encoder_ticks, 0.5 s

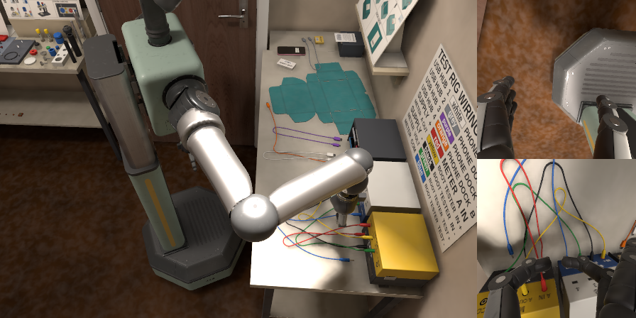R joints 48 91 -48 106 -80 5 41, 421 -505 937, 13 13 -98, 41 90 17, 14, tips 0 -17 129, 23 103 129, 0 15 131, -23 103 129. L joints 29 41 -128 90 -3 -41 -150, 97 254 470, 0 0 -100, 0 -100 0, 126, tips 0 76 145, 23 -74 147, 0 -74 147, -23 -74 147. Torso joints 731. Base. Camera -42 -901 1891, 21 58 -79, 93 -36 -2
2589,3080,1497,3255,1143,2107,2511,14,0,-17,129,23,103,129,0,15,131,-23,103,129,2382,2513,592,3070,2015,1580,338,126,0,76,145,23,-74,147,0,-74,147,-23,-74,147,731,0,0,2048

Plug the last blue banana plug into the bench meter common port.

2551,3167,1469,3169,1175,2152,2399,14,0,-17,129,23,102,130,0,15,131,-23,103,130,2382,2513,593,3069,2014,1580,338,126,0,76,145,23,-74,147,0,-74,147,-23,-74,147,731,0,0,2048
